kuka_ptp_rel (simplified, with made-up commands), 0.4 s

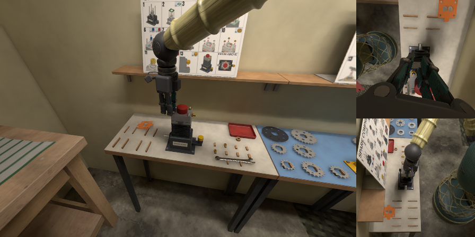R joints 154 8 42 105 -26 -62 163, 623 53 220, 0 1 -100, 92 -40 0, 19. Torso joints 443. Camera 138 2 509, 82 2 -57, 2 -100 0

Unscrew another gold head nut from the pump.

PTP_REL {A1 -5.49, A2 6.68, A3 9.13, A4 1.79, A5 -9.96, A6 -4.71, A7 -31.86}
GRIP(0.3)
SET_torso({t1 -2.0})
